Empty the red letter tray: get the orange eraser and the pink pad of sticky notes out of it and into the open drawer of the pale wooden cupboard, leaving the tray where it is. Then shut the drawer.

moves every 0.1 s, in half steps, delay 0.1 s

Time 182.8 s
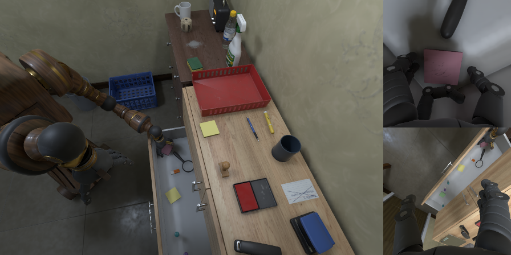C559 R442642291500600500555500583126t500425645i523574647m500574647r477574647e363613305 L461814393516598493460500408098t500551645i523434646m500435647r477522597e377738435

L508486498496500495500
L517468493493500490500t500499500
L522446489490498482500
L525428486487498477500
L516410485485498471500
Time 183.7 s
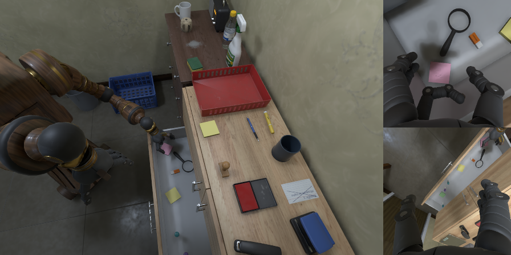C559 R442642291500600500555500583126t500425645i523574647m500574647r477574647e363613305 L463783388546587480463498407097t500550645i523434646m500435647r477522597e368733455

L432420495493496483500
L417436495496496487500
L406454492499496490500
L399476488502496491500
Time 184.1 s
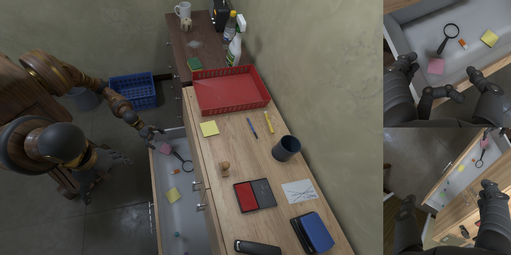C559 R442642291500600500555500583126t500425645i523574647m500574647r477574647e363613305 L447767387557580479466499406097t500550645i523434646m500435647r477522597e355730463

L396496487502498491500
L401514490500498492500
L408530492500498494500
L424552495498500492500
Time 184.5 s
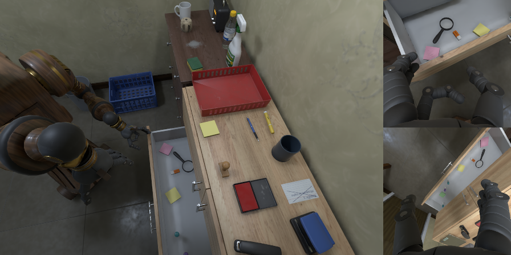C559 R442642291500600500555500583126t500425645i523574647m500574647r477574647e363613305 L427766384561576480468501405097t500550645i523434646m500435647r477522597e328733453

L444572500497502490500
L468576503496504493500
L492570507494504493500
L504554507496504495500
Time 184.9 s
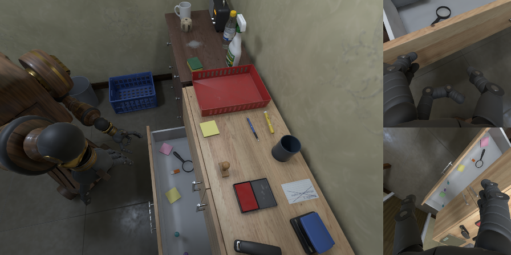C559 R442642291500600500555500583126t500425645i523574647m500574647r477574647e363613305 L415780384566572478467501406097t500550645i523434646m500435647r477522597e306727444

L506536507497502497500
L505516503
L502504501
L500500500
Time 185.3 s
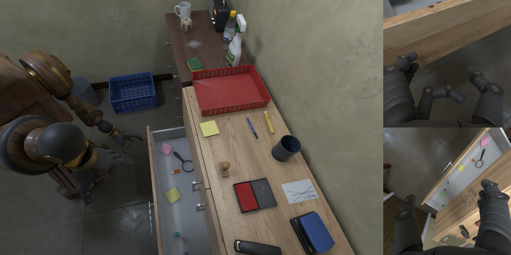C559 R442642291500600500555500583126t500425645i523574647m500574647r477574647e363613305 L416788385567569475465500406097t500550645i523434646m500435647r477522597e308728447

hold
hold
L507498502
L513498502
L522500504
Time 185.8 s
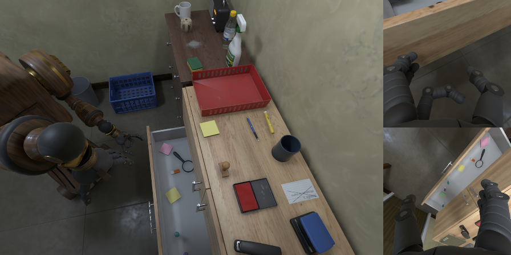C559 R442642291500600500555500583126t500425645i523574647m500574647r477574647e363613305 L416788385567570475465500406097t500550645i523434646m500435647r477522597e309728448

L528500504501498502500
L533500505
L538498508501498502500
L550496506502498501500i500496500
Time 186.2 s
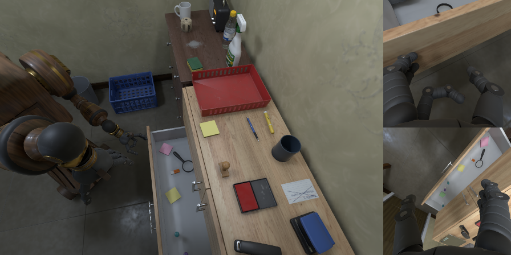C559 R442642291500600500555500583126t500425645i523574647m500574647r477574647e362613305 L422789386567570476467500406097t500550645i523437646m500435647r477522597e315730450

L564498504501500502500i500493500
L573498506500502500500i500492499
L575498507501504502500i500490499
L578498508501502502500i500488498
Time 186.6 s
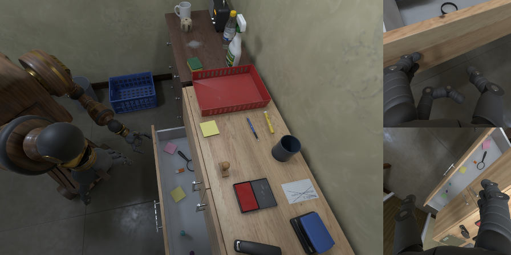C559 R442642291500600500555500583126t500425645i523574647m500574647r477574647e363613305 L433788389567572480472500404097t500550645i523440647m500435647r477522597e331733454

L580498510501502502500i500487497
L578498510501502502500i500484496
L578498510501502502500i500482495
L576498511503502503500i500481494
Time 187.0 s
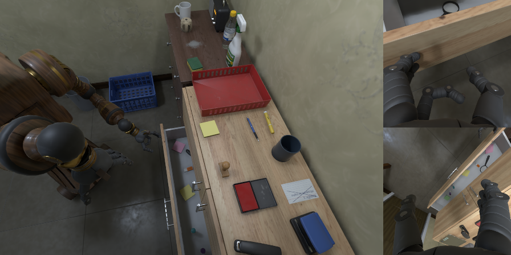C559 R442642291500600500555500583126t500425645i523574647m500574647r477574647e363613305 L448788391566573482475500403097t500550645i523439647m500435647r477522597e346735456

L577498513503502503500
L577498513501502502500i500481494
L577498513501502502500
L575500513502502501500i500482494
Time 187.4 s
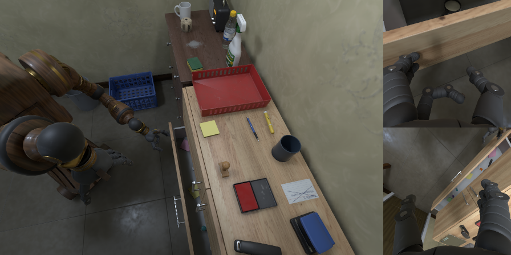C559 R442642291500600500555500583126t500425645i523574647m500574647r477574647e363613305 L461788393564575484477500403097t500550645i523438647m500435647r477522597e357735455

L570500513502502501500
L560498513501502502500
L551498510501502502500i500484495
L540498509i500486496
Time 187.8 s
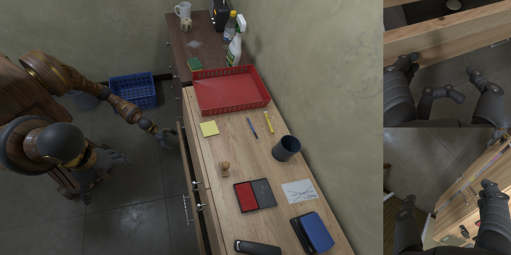C559 R442642291500600500555500583126t500425645i523574647m500574647r477574647e363613305 L475788395563576486479500402097t500550645i523437646m500435647r477522597e370734452

L531500507502502499500i500488497
L523500506i500489498
Li500491499
Li500492499
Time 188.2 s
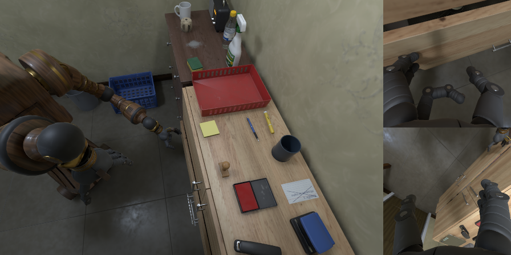C559 R442642291500600500555500583126t500425645i523574647m500574647r477574647e363613305 L479788396563577487480500402097t500550645i523438646m500435647r477522597e372734451

Li500492499
Li500491499
L511500503
L518500503i500490498
L521500502i500487497
L521500502i500485496
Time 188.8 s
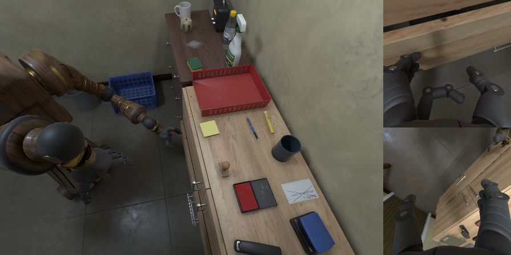C559 R442642291500600500555500583126t500425645i523574647m500574647r477574647e362613305 L480788397563577488481500402097t500550645i523440647m500435647r477522597e372734451

L520500503i500484496
L520500504i500483495
L520500504i500483495
L520500504i500482494
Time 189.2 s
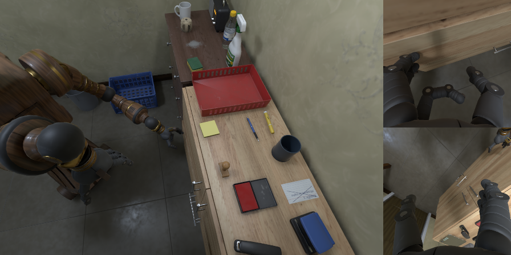C559 R442642291500600500555500583126t500425645i523574647m500574647r477574647e362613305 L483788397563577488481500402097t500550645i523438647m500435647r477522597e374733450

L518500505i500482494
L518500505i500482494
L518500505i500483495
L500500500500500500500i500484496
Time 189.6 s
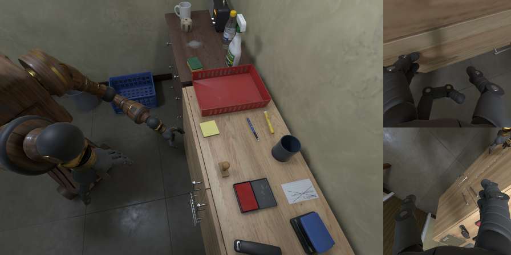C559 R442642291500600500555500583126t500425645i523574647m500574647r477574647e363613305 L485788397563577488481500402097t500550645i523438646m500435647r477522597e376733449

L500500500500504500500i500485496
Li500488497
Li500495500
Li500500502
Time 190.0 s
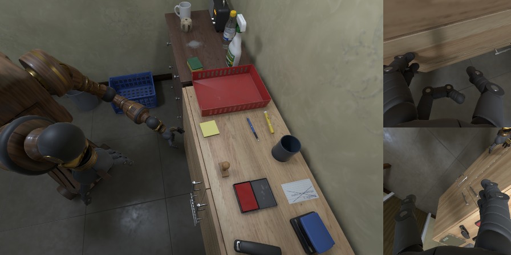C559 R442642291500600500555500583126t500425645i523574647m500574647r477574647e363613305 L484788397563577488481500402097t500550645i523430645m500435647r477522597e375733449

Li500504503
Lt500502500i500513503m500508501r500496510
L495496497500508500500t500510500i500513500m500507500r500450547
L481490493t500519500i500506500m500498500r500420550
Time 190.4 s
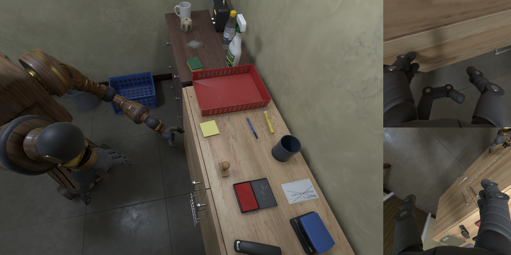C559 R442642291500600500555500583126t500425645i523574647m500574647r477574647e363613305 L484788398563577488481501402095t500550645i523435647m500438647r477520602e375733450

L458482492t500523501i500491500m500487500r500412537
L436474490499502498500t500517500m500487500r500438509
L424468489t500510500i500491500m500491500r500469496
L419466486499500498500t500505499i500494499r500488496
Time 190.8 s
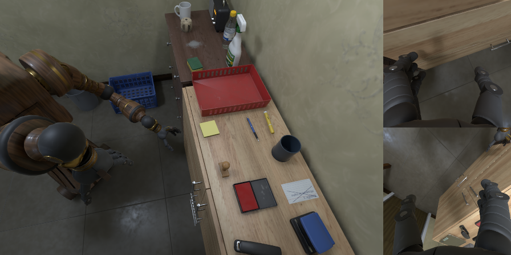C559 R442642291500600500555500583126t500425645i523574647m500574647r477574647e362613305 L476784396563576487478501402124t500571646i523432648m500429647r477438650e370733454

L427470486m500499500
L438476489
L454482493
L470486496
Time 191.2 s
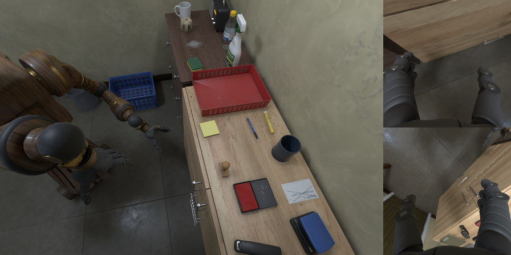C559 R442642291500600500555500583126t500425645i523574647m500574647r477574647e362613305 L459777393564576486479501402126t500575645i523427647m500426647r477426647e359732459

L484492496
hold
hold
hold
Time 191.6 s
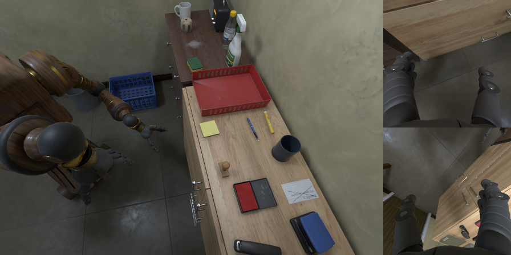C559 R442642291500600500555500583126t500425645i523574647m500574647r477574647e363613305 L455776392564576486479501402126t500576645i523427647m500426647r477426647e356732459

L500498500499500498500
hold
L498500501
hold
hold
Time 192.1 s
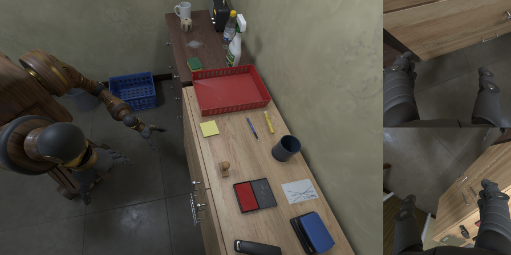C559 R442642291500600500555500583126t500425645i523574647m500574647r477574647e363613305 L455776392564575486479501402126t500576645i523427647m500426647r477426647e355732460

hold
hold
hold
hold
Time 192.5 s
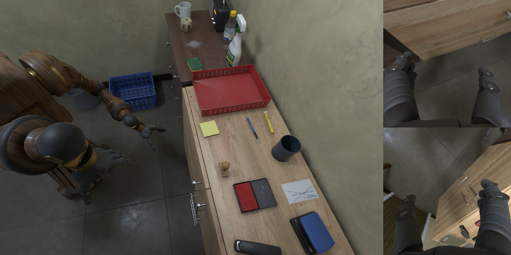C559 R442642291500600500555500583126t500425645i523574647m500574647r477574647e363613305 L455776392565575486479500402126t500576645i523427647m500426647r477426647e355732460

hold
hold
hold
hold
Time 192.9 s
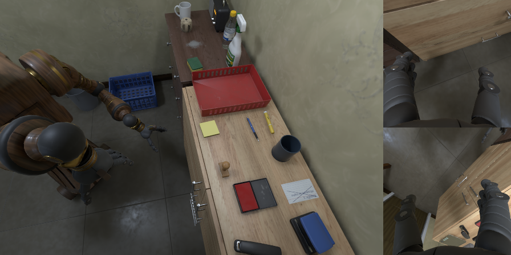C559 R442642291500600500555500583126t500425645i523574647m500574647r477574647e363613305 L455776392565575486479500402126t500576645i523427647m500426647r477426647e355732460

done
